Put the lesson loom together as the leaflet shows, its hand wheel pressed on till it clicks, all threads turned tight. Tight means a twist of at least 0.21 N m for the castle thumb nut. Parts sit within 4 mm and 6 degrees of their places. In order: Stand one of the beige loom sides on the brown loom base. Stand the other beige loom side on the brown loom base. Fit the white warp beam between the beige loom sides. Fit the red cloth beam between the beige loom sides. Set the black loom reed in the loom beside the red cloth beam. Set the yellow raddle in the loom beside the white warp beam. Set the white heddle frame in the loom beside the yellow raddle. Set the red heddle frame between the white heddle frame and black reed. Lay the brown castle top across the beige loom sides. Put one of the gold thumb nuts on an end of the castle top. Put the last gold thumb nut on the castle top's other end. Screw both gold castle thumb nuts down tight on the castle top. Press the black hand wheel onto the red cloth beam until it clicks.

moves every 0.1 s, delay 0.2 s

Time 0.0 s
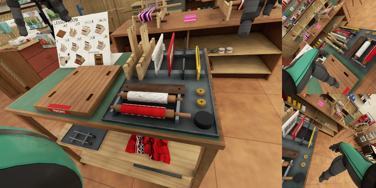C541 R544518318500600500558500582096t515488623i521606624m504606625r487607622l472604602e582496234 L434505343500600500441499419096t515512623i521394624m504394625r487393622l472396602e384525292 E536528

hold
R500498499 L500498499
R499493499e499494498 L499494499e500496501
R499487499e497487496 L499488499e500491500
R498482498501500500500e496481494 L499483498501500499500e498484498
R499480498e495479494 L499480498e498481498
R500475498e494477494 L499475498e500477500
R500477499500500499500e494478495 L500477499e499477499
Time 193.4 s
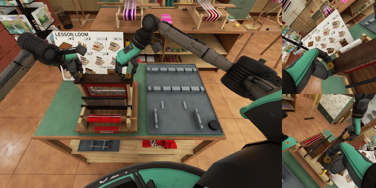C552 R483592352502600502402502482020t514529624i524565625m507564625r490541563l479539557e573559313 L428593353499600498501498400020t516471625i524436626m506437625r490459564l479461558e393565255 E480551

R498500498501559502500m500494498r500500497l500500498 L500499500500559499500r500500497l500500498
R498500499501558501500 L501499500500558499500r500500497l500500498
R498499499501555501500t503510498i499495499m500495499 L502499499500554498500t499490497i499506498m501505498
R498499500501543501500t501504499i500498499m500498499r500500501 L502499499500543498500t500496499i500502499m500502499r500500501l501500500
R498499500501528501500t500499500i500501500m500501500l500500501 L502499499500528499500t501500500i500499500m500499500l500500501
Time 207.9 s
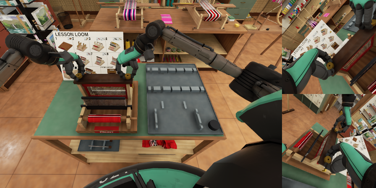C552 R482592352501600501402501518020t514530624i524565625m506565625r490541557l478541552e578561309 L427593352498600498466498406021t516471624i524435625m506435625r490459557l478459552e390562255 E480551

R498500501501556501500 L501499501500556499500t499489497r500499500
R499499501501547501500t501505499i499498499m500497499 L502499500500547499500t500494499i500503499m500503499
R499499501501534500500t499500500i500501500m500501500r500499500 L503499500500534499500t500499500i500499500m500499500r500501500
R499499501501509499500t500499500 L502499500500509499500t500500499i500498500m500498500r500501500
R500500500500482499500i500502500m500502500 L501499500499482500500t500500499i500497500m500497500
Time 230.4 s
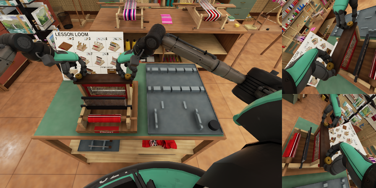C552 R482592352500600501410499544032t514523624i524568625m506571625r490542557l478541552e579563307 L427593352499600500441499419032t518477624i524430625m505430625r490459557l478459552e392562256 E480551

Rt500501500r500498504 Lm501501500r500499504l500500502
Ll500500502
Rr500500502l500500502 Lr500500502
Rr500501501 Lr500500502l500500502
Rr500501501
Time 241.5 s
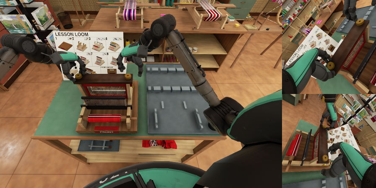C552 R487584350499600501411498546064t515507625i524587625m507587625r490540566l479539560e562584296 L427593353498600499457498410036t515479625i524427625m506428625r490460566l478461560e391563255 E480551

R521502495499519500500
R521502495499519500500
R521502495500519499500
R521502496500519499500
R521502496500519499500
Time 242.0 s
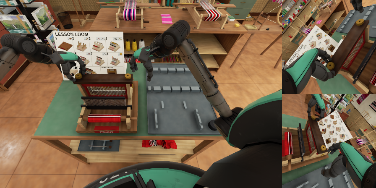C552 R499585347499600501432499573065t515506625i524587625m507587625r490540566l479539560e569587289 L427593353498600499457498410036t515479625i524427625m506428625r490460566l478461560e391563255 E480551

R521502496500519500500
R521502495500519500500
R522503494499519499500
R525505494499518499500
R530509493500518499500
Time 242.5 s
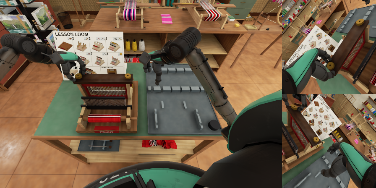C552 R510586345499600501461499592065t515506625i524587625m507587625r490540566l479539560e573589282 L427593353498600499457498410036t515479625i524427625m506428625r490460566l478461560e391563255 E480551

R536513491500517498500
R542517489500514497500
R545521487500510496500
R547525486500506496500e523496448
R546527487500503496500e520493444
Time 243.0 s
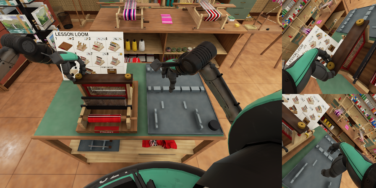C552 R528593340502600500489500599065t515506625i524587625m507587625r490540566l479539560e581590269 L427593353498600499457498410036t515479625i524427625m506428625r490460566l478461560e391563255 E480551

R545528487500501496500e517489444
R545528486501501496500e515485446
R546529486501500496500e510483448
R546529486500500496500
R546528486500500495500
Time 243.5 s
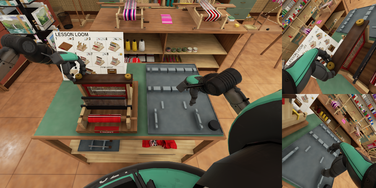C552 R551607333508600501494500600065t515506625i524587625m507587625r490540566l479539560e591586241 L427594353498600499457498410036t515479625i524427625m506428625r490460566l478461560e391563255 E480551

R545528485501500495500
R545528484501500494500
R544528484501500492500
R542528484501501491500
R539527485501501491500
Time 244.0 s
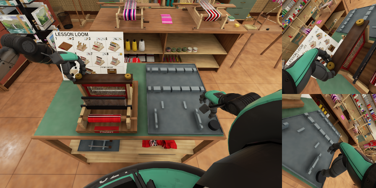C552 R575621325517599501493500600065t515506625i524587625m507587625r490540566l479539560e592576220 L427593353498600499457498410036t515479625i524427625m506428625r490460566l478461560e391563255 E480551

R531525487500500493500
R521522491500500495500
R511517495500500497500
R504511498
hold
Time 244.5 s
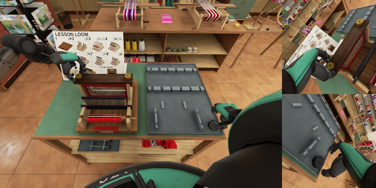C552 R592634318529596502494500600065t515506625i524587625m507587625r490540566l479539560e590571211 L427593353498600499457498410036t515479625i524427625m506428625r490460566l478461560e391563255 E480551

R500501500
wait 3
R499506500 L501500500500499499500
R499513499 L502499500t500497500i500502500m500502500
R499518499 L502499500t500495500i500505500m500504500
R499519498t500502500i500496500m500497500 Lt500495500
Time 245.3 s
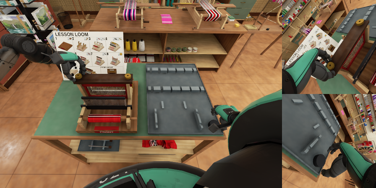C552 R592637318529596502494500600065t515506625i524587625m507587625r490540566l479539560e589572211 L427593353499600499458498409036t515479625i524427625m506428625r490460566l478461560e391563255 E480551

R499516499501500501500t500505500i500494500m500495500 Lt499495500i500505500m500504500
R499513500m500495500 Lt499495500i500505500m500504500
R500507500t500504500i500495500m500495500 Lt499500500i500505500m500504500
Rt500504500i500495500m500495500 Li500505500m500504500
Rt500504500i500495500m500495500 Lt500498499i500501500m501500500
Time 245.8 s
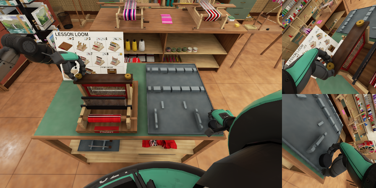C552 R591646318529596502494499600057t515510625i524582625m507583625r490540566l479539560e586575212 L427593353499600499458499409024t515473625i524434625m506434625r490460566l478461560e391563255 E480551

Rt500504500i500495500m500495500 Lt501490498i499502499m500502499r500500499l501500499
Rt501504500i500495500m500495500 Lt501483496i499505498m500504498r500500497l501500497
Rt501505500i500495500m500495500 Lt502480494i499508497m499507497
Rt501501500i500501500m499500500 Lt501482495r500500497l501500497
Rt501508499i500498499m500498499r500500499l500500499 Lm500508497r500500497l501499497
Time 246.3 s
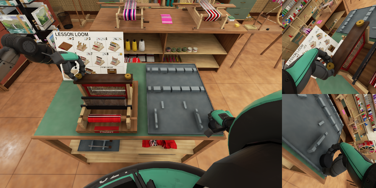C552 R591646317529596502494500600047t514513625i524575625m506576625r490540566l479539560e586575212 L427593353499600499458499409021t515472624i524436625m506435625r490460565l479461559e391563255 E480551

Rt501515498i499495499m500495498r500500497l501500497
Rt501518498i499492499m500492498 Lr500500497l500500498
Ri499492499r500500497 Lr500499497l500500498
Rt501517498i499490499m500490498r500500497l501500497
Rt501517497
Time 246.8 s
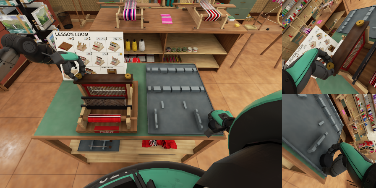C552 R591646317529596502494499600044t515515624i524575625m506575625r490540563l479539557e586575212 L427593353499600499458499409020t516471624i524437625m506436625r490460560l479460554e391563255 E480551

Rr500500497 Lr500499498l500499498
Ri499490498r500500497l500500498
hold
R500495500 Lr500499499l500499499
R500488500r499501498l500501499
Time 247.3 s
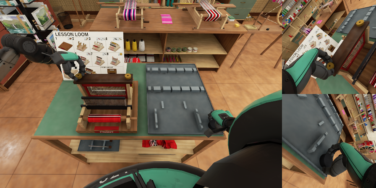C552 R591646318529596503494499600044t515515624i524574625m506574625r491540559l479539554e586575212 L427593353499600499458499409020t516471624i524437625m506436625r490458557l478460551e391563255 E480551

R497476501499500502500
R493468500499501504500
R486467501498502508500i499491498r500501499l500501499
R481472500497503512500e499501500
R476481502496504516500e495508503
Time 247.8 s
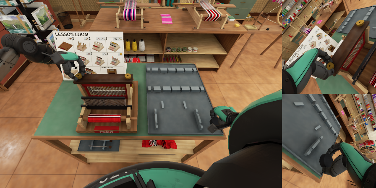C552 R589636317525597502495500600044t515515624i524574625m506574625r490541557l479540552e588572211 L427593353499600499458498409020t516471624i524437625m506436625r490458556l478459551e391563255 E480551

R473490502496504518500r500502499l500501499
R472495501496504518500
R472497501496504518500
R472498501496504518500
R472499501496504518500
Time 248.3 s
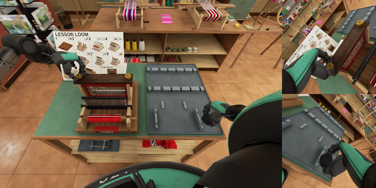C552 R575629318496600495501505600044t515515624i524574625m506574625r490543556l478542551e588574212 L427593353499600499458498409020t516471624i524437625m506436625r490458556l478459551e391563255 E480551

R472499501496504519500
R472499501496504519500
R473499501496504518500
R472499501496504518500
R472500501496504519500
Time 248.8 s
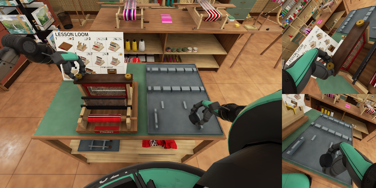C552 R559628318464593490505513599044t515515624i524574625m506574625r490543556l478542551e585578215 L427593353499600499458499409020t516471624i524437625m506436625r490458556l478459551e391563255 E480551

R472500501496504519500
R472500500496504518500e493506501
R471500500497504518500e494505501
R471500500496504518500e492506501
R471500501496504518500e493505502
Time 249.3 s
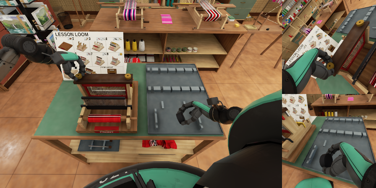C552 R544628319435575488506521598044t515515624i524574625m506574625r490543556l478542551e581583217 L427593353499600499458499409020t516471624i524437625m506436625r490458556l478459551e391563255 E480551

R471500501496504518500e497502502
R471500500496504518500e502500503
R470501500496504518500e497503502
R468502500496504518500e496505502
R466503500497504516500e496505504
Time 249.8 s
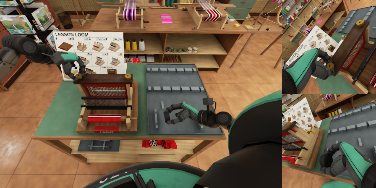C552 R527627320414550489505529596044t515515624i524574625m506574625r490543556l478542551e579585218 L427594353499600499458499409020t516471624i524437625m506436625r490458556l478459551e391563255 E480551

R466505500498503513500e493506504
R467506500498502508500e497505507
R468507500499502505500e499505508
R473506500e496506506
R477506500
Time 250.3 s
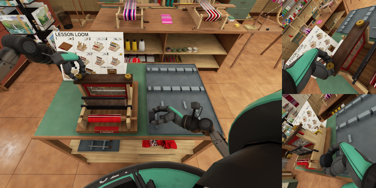C552 R510628320404528492502534594044t515515624i524574625m506574625r490543556l478542551e576587220 L427594353499600499458499409020t516471624i524437625m506436625r490458556l478459551e391563255 E480551

R483504500t500518497
R489503500
R495501500
hold
hold
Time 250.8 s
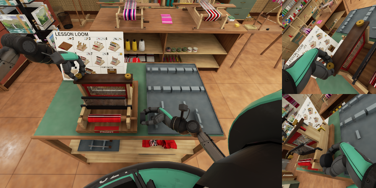C552 R500630320404527493503534594043t514515624i524573625m506574625r490543556l478542551e574590222 L427593353499600499458499409020t516471624i524437625m506436625r490458556l478459551e391563255 E480551

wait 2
R499500500e503499502
R497501500e505499503
R495501500500501499500e503500502
R496501500e499501500
R497500500t502518497e498500500
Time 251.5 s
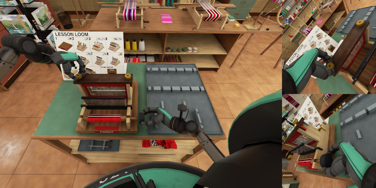C552 R500631320404527493503534594043t513515624i524573625m506574625r490543556l478542551e574590223 L427593353499600499458499409020t516471624i524437625m506436625r490458556l478459551e391563255 E480551

hold
hold
hold
hold
R499499501500500499500
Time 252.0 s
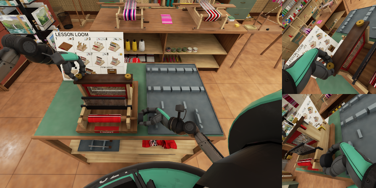C552 R498631320404528494504534594043t514515624i524573625m506574625r490543556l478542551e574590223 L427594353499600499458499409020t516471624i524437625m506436625r490458556l478459551e391563255 E480551

R497499501500501499500
R495499500500501499500
R495500500
R495500500
R495500500t503518497e503501503
R495500500e506500505
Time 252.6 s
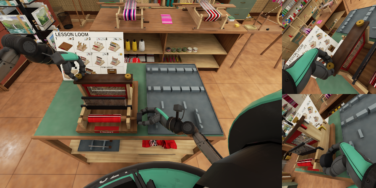C552 R497631320405529495505534594043t514515624i524573625m506574625r490543556l478542551e573591223 L427593353499600499458499409020t516471624i524437625m506436625r490458556l478459551e391563255 E480551

R495500500e507500506
R495499500e504500504
R495500500 Lt499482494i499507498
R495499500
R495499500
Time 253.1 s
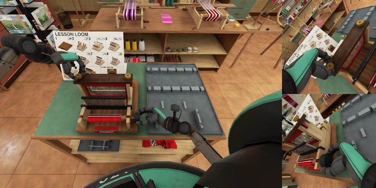C552 R494631320405530495505534594044t515515624i524574625m506574625r490543556l478542551e574591225 L427593353499600499458498409020t516471624i524437625m506436625r490458556l478459551e391563255 E480551

R496499500
R497500500
hold
R500500500
hold
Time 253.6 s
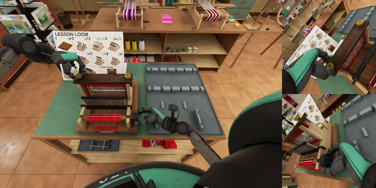C552 R492631321405529495505534594043t514515624i524573625m506574625r490543556l478542551e573591225 L427593353499600499458498409020t515471624i524437625m506436625r490458556l478459551e391563255 E480551

L500500500
hold
R499499500
Lt501483495
Rt503528494i498487497m499486495l500500501 Lt502474491i498512497m499512495l500500501
Rt504537490i498482496m499482493 Lt503465485i497516494m499516492
L500501500m499517492
R498500500t504538489i498480495m500481493l501500500 L499502500t503465484i497517494l501500500
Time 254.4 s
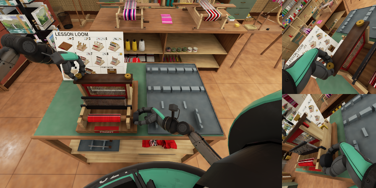C552 R493631321405529495505534594043t514515624i524573625m506574625r490543556l478542551e574591225 L427593353499600499458499409019t515471624i524437625m506436625r490458556l478459551e391563255 E480551

R496500500 L499503500
R495500500
R494500500
R494500500 L499504501
R493500500
R492499500
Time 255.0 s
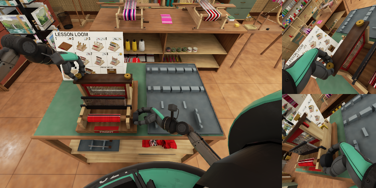C552 R492631321405530495506534594042t513516624i523573625m506574625r490543556l478542551e573591226 L427593353499600499458499409018t515470624i524438625m506436624r490458556l478459551e391563255 E480551

R491499500
R490500500
R489500499t507538489
hold
hold
Rt506538489i498481496m499482494
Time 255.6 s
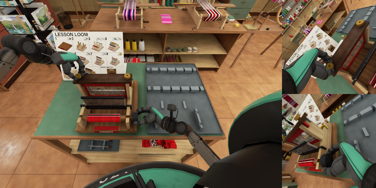C552 R491631321405530495506534594042t512516624i523573625m506574625r490543556l478542551e572592226 L427593353499600499458499409018t515470624i524438625m506436624r490458556l478459551e390563255 E480551

hold
R492500500
R494500500
R496500500
R498500499
R500500500
R501500500
R502500500
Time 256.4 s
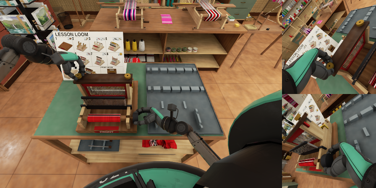C552 R491631321405529495505534594042t511516624i523573625m505574625r490543556l478542551e573591226 L427593353499600499458499409018t515470624i524438625m506436624r490458556l478459551e391564255 E480551

hold
hold
hold
hold
hold
R500501502
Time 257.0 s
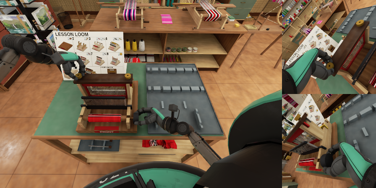C552 R492631320405529495505534594042t512516624i523573626m505574625r490543556l478542551e574591225 L427593353499600499458499409018t515470624i524438625m506436624r490458556l478459551e391564255 E480551

hold
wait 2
R501500501
R502500501
R504500500
R505500500
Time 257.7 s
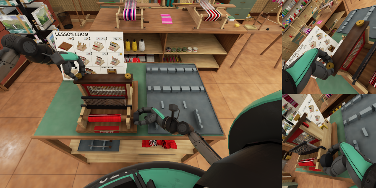C552 R493631321405529495505534594042t512516624i523573626m505574625r490543556l478542551e574591226 L427593353499600499458499409018t515470624i524438625m506436624r490458556l478459551e391564255 E480551

R500500501t503537489i498480494m500481493 L500500501500500500500
R499500501
hold
hold
hold
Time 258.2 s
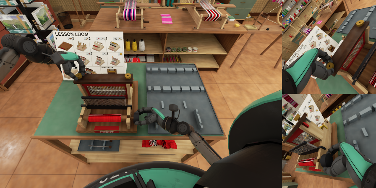C552 R493631321405529495505534594042t512516624i523573625m506574625r490543556l478542551e574591226 L427593353500600499458499409018t516470624i524438625m506436624r490458556l478459551e391564255 E480551

hold
R499500501t503530492i499484496m500484495 L500499501t501471489i497514495m500513495
Rt501512498i500494499m500494498 L500497501t500489497i499505498m500505498
R499500500t501500500i500501500m500501500 Lt500501500i500499500m500499500
Rt501499500i499502500 Lt500501500
Rt500499500i499502500m500502500 Lt500501500i500498500m500498500
Rt500499500i500502500m500502500 Lt500501500i500498500m500498500
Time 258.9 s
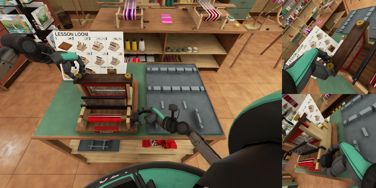C552 R493631321405529495505534594045t512514624i524574625m506575626r490543556l478542551e574591225 L427593353499600499458499409022t515473625i524436625m506435625r490458556l478459551e391563255 E480551

Rt500496500i500505500m500505500r500500501l500500501 Lt500504499i500495500m500495500r500500501l500500501
Rt502492500i500510500m500510500r500498504l500498503 Lt500510499i500490500m500489500r500500503l500500503
Rt503492500i500511500m500511500r500499503l500499503 Li500490500r500501503l500501503
R499499500r500498506l501498505 Lt500506500m500495500r500502507l501502505
Rl500500503 Lt500501500l500501503
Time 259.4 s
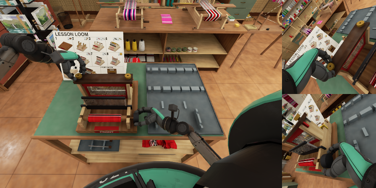C552 R492631321405529495505534594060t513508624i523583625m506583626r490542558l478541553e574591225 L427593353500600499458499409037t515480624i524429625m506427625r490458558l478459553e391563255 E480551

Rt501500500r500500504l500500503 Lr500500504l500500503
Rr500500502l500500502 Lr500500502l500500502
Rr500500502 Lr500500502
R505500500 L500494500
R514500499r500500502l500500501 L500484500l500500501
R523499499 L498475498
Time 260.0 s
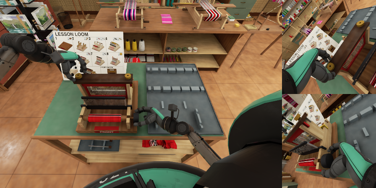C552 R492631321405529495505534594068t515505624i523588625m506589626r490541564l478540558e573591225 L427593353500600499458499409044t515483624i524424625m506424625r490459565l478460558e391563255 E480551

R529498500 L495472494
R531493500l501499501 L487475487l501501501
R532487500m501500500 L477483477
R532481499 L469489470
R532478499 L466492468
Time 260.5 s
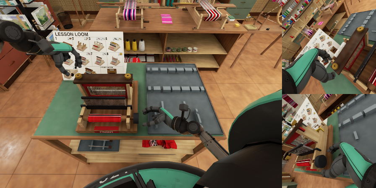C552 R504630320405530495506534594068t515505624i523588625m506589626r490541566l478540559e581587224 L425582350499600500458499409044t515483624i524424625m506424625r490459566l478461559e388560254 E480551

R527480499 L471493472
R520486500 L480496480
R512492501 L489498489
L495499496
R501499501
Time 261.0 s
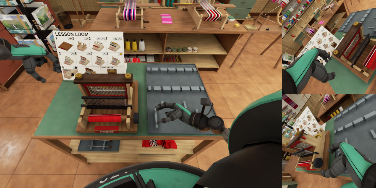C552 R518620320405530495506534594068t515505624i523588625m507589626r490541566l479539560e590579221 L411577337499600500458500409044t515483624i524424625m506424625r490460566l479461560e380558241 E480551

hold
hold
hold
hold
hold
